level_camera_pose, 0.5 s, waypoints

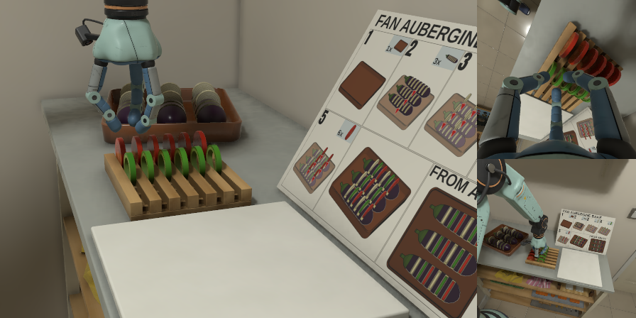R -153 243 859, 0 100 1, 91 0 43, 26, tips 0 -21 146, 18 10 146, -18 11 147. Base. Camera 346, 1 33 94, 100 -2 0
R462561465500600501591500543026t500500500i500500500m500500500 B500500500

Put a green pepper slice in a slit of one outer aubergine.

R463562460500600500593500536026
